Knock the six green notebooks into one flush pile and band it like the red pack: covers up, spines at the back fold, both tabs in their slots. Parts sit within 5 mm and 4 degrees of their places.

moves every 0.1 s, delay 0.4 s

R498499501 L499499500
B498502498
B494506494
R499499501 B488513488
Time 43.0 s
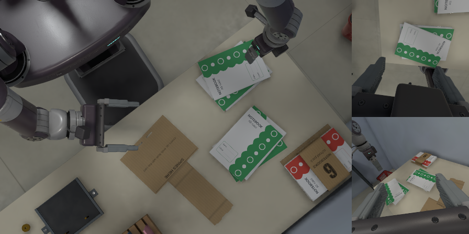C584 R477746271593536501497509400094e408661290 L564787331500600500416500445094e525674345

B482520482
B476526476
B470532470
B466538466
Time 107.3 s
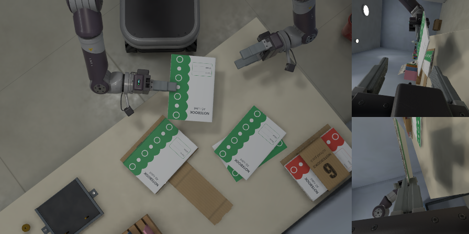C584 R498817301598514484487599507002e437761361 L552807323415492449498599487094e576756383

R470508447502523508500 L535470456490466506500
R477508459501517506500 L540473466492466508500
R485505475500511503500 L545477477494467511500
R493501490 L548480487495468514500
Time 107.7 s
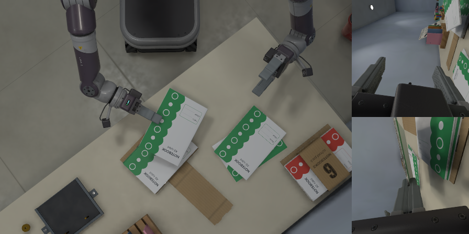C584 R485818275580529448477596518002e435760361 L565794300446475420502595469094e572754380

L550483494496468515500
L551485497497468516500
L549488499498469517500
L546493502499470519500
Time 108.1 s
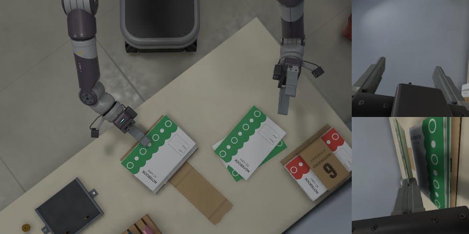C584 R478821263569534436476594524002e435764360 L584784289490462408504592461094e567752378

L538501506499471521500
R499498501 L530509511499473524500
L522518515499476527500
L516524517500479528500
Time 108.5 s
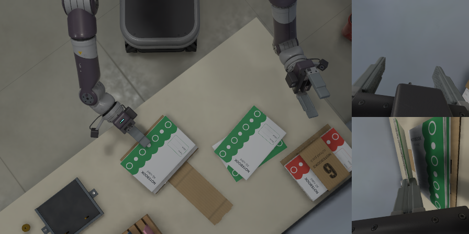C584 R478821263568534435476594524002e435764360 L605779288538462416499591459094e561749376

L511529518500481529500
L506531518499481530500
L500532517498482531500
L492532514498484531500
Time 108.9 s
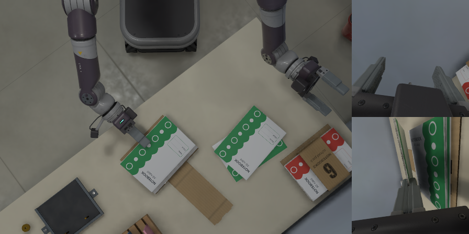C584 R478821263568534435476594523002e435764360 L615785292571479433483588455094e556747374

L482531509497487532500
L471529504494490533500
L461529499492492533500
L455527496491493532500
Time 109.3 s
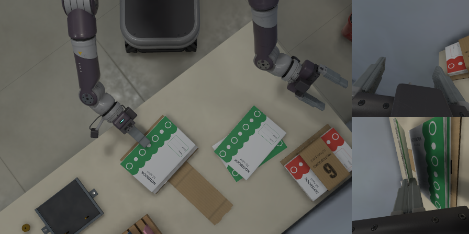C584 R478821263569534435476594523002e435764360 L617800299588517455458572445094e549743373

L452526493491494532500
L451526493491494533500
L455523494492495529500
L465518496493496523500
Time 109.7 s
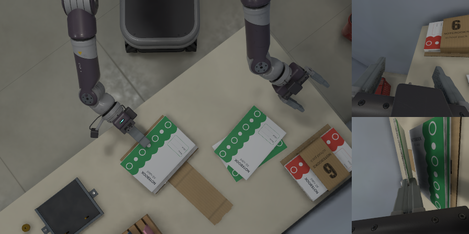C584 R478821263569534435476594523002e435764359 L602812299576552462438540432094e544739373

L478511498496498515500
L490505500498499507500
hold
hold
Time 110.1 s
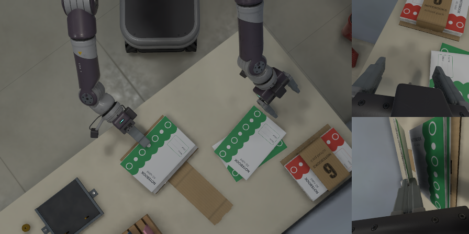C584 R478821263569534435476594523002e435764359 L584822295553574459434505425094e541737374

hold
hold
hold
R501498502 L500499502
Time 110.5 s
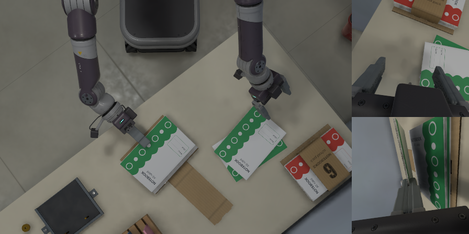C584 R478821263569534435476594523002e435764359 L582823295549576458435500424094e541737374

hold
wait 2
R501504500 L492501488500504500500
R502509499 L483503474500509500500
R502510499 L476507462500512500500
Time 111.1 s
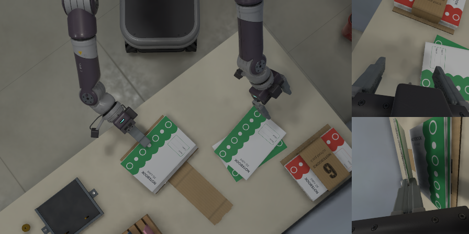C584 R478821263569534435476594523002e436764360 L582823295549576458435500424094e541737374

R501507500 L473509456500513501500
L476513463499510501500
R500500502500501500528 L483516474499506500500
L489515484
R500500502501500501500 L493513490
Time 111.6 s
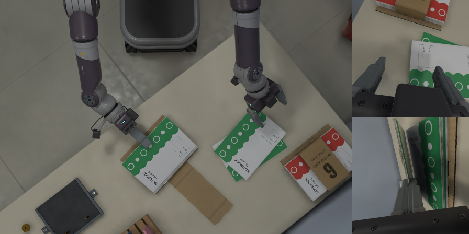C584 R479824262568534435476594523002e436768359 L574826283543577453426500433094e539746368

R500504502502499503500 L496514496
R499507502504500505500 L498514499
R499510502506500506500 L500508501
R499510502505500505500 L500506502
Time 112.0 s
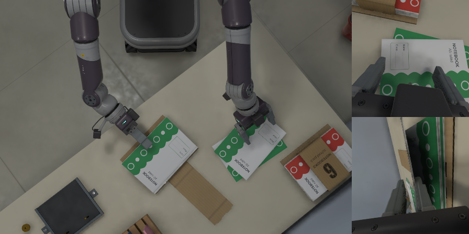C584 R479825263568534435476594524030e436768359 L568832272539577449421500439094e537757363

R499507501503500503500
hold
hold
hold
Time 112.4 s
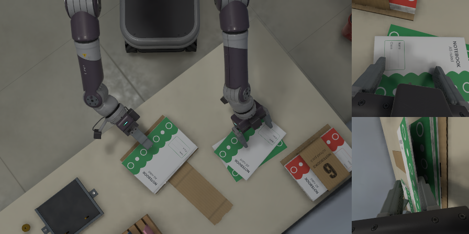C584 R479828263566543438469590530030e437769358 L567835271539576448421499439094e537760362

hold
hold
R501499500
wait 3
L495505508
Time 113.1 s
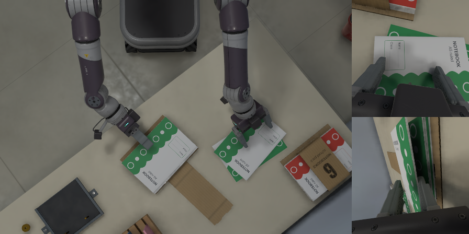C584 R479830263565545438468589531030e437769358 L567835271539576448421499439094e537760362

L490505515502500501500
L481506526503500502500
L474506535504500503500
L470506539505500503500
R499499501501500501500 L470506539505499503500
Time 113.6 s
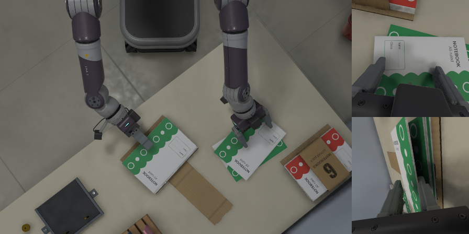C584 R479830263565545438468589531030e437769358 L566835272539576448421499439094e536757363

R497500503503500503500 L471506539505499503500
R494500506504500505500 L470506539505500503500
R492499509506500507500 L470506539505500503500
R490500511507500508500 L470506539505499503500
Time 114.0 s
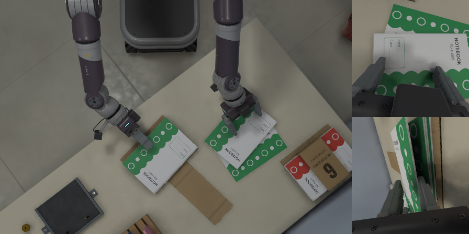C584 R479830263565545439468589531030e437769358 L556836285536579451421499439094e530746368

R488500513507500507500 L471506539505499503500
R486500517506500506508 L471506539505500503500
R486497523502500503500 L470504539505500503500
R487493530499501499500 L470504539505500503500
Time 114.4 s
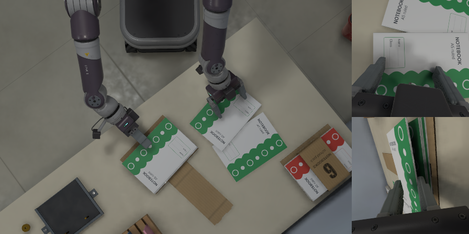C584 R476830265561554442461584537030e437764359 L543837299534583455421499439094e524737373

R486491535497501497500 L471504539504500503500
R487491537497501497500 L472504537504500503500
R491493538496500496500 L478504530504500503500
R496495538495500496500 L486504521
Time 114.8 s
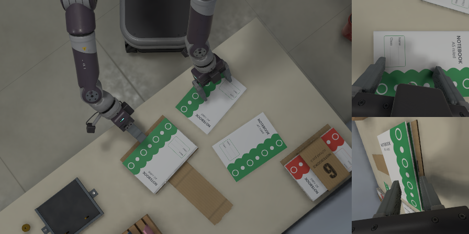C584 R471830273557561445456579542038e435753363 L531837314530586459421499439094e518731379

R503498537495501495500 L493504511
R510501537495502494500 L498502506
R516504536494502494500 L500498504
R519506534493501494500 L503491502
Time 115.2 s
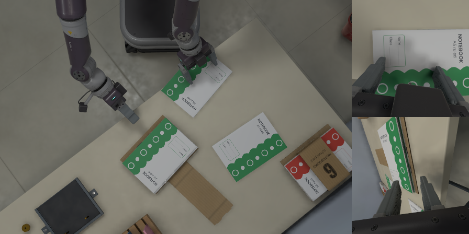C584 R466827288559555441461584538038e432743370 L520838327527588462421499439094e513728384

R521506533493501494500e512506500 L514477494e503495504
R521506532493502494500 L527469487500499500500
R521507532494502494500 L542472479499498499500
R521507532494502494500 L552481474497496497500
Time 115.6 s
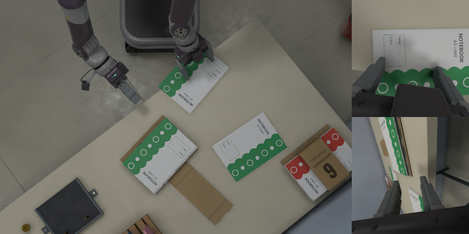C584 R469827301561546436468589533038e433741374 L519838328527589463421499439094e512727385

R521507532493501494500 L557489470496494496500
R520507533493501494500 L559494470495493495500
R520506532493502494500 L559497470494494494500
R520507532494502494500 L559497470494494494500
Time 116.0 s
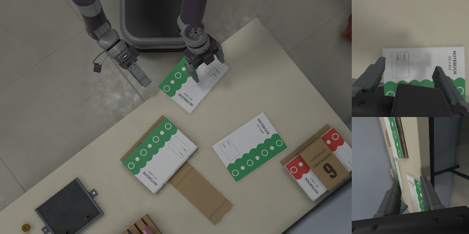C584 R479831316563533429477594524038e441746374 L532826321529588463422499438094e522723386

R520507533493502494500 L559497470494493494500
R520507532493502493500 L557497471494494494500
R521507524493502493500 L546497475495495494500
R523507515492502493500 L533497482496496496500
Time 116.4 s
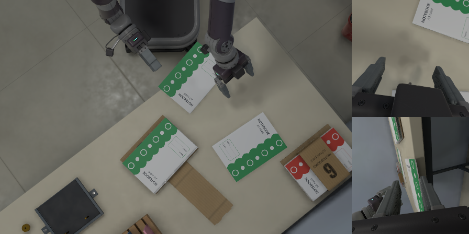C584 R487834329563521425485598515038e452754376 L557824308538584460428500431094e533729380

R519506502493501494500 L517497491
R513504493495501495500 L506498497499499498500
R506502493
hold
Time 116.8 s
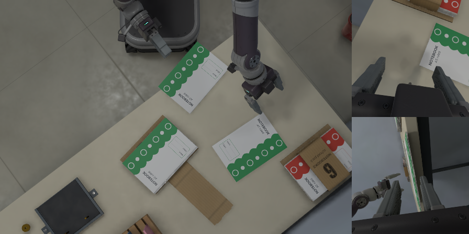C584 R496837341562508422495600506038e466766380 L579823297547578459434500425094e541737374

hold
hold
hold
R499499500
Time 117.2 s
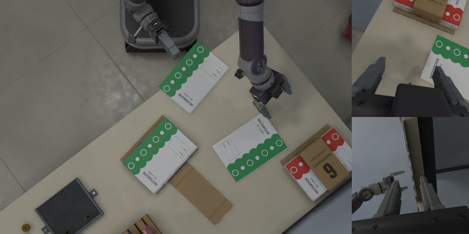C584 R501839339561500421500600500038e469771381 L582823295549577458435500424094e541738374

R498499500 L498499501
hold
hold
hold
R500500494500493500500
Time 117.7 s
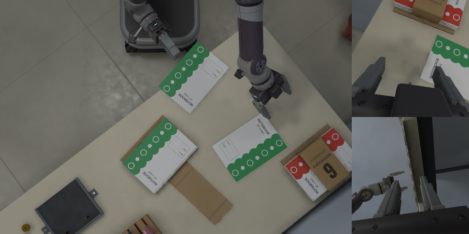C584 R501839339561500421500600500038e469771381 L582823295549577458435500424094e541738374

R501500486500487500500
R503499482500485499500
R507499482500487500500
R510499486500492500500
R510499490
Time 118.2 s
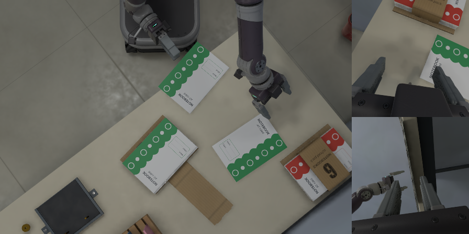C584 R502839337565500424500600500038e463771377 L582823295549577458435500424094e541738374

R507499495
hold
hold
hold
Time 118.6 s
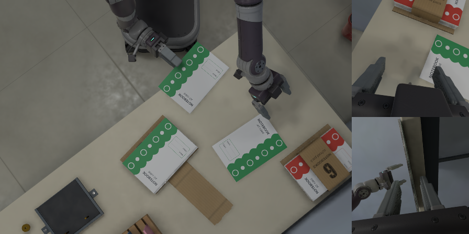C584 R505839329576499435501600500038e459771373 L582823295549577458435500424094e541738374

R499499501500500500462
hold
hold
hold
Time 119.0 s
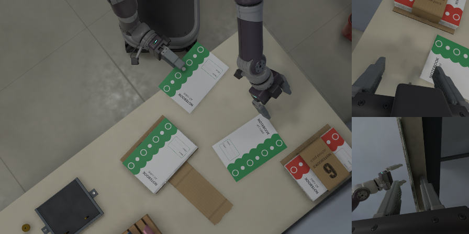C584 R506839328576500435501600500038e459771373 L582823295549577458435500424094e541738374

hold
hold
R498491503
R496483503
R492472496501500501500
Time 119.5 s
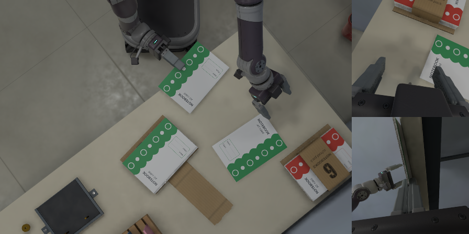C584 R506839328576500435500600500002e459771373 L582823295549577458435500424094e541738374

R489465485502500502500
R487463470502501503500
R485467458503501504500
R483472451504501505500
R480478448505501506500
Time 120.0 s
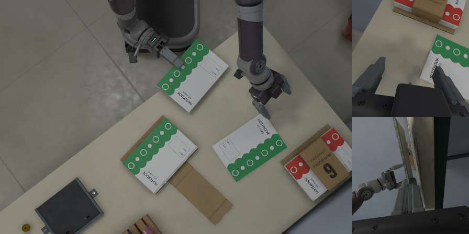C584 R504831327576502435499600501002e455760374 L582823295549577458435500424094e541738374

R478487447506502507500
R476494446506502507500
R475498445506502507500
R474500445506502507500
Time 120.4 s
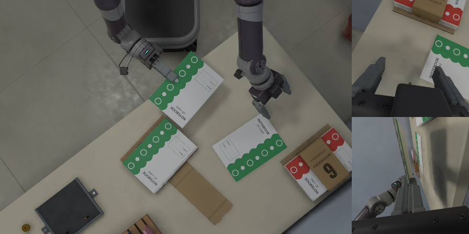C584 R498818309575510435493599507002e447748373 L582823295549577458435500424094e541738374

R475504446505503506500
R476508449505503506500
R480509458504502504500
R486507470502501503500
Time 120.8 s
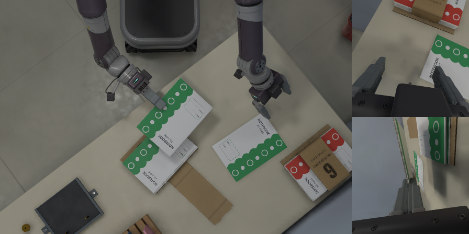C584 R488816286572524435483597516002e440750367 L582823295549577458435500424094e541737374

R493504485
R498502496500501500500
hold
hold
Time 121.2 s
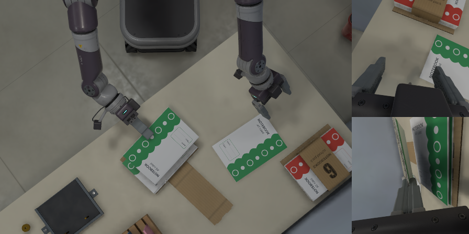C584 R479819266569534436476594523002e436762361 L582823295549577458435500424094e541737374

hold
hold
R501499502
hold
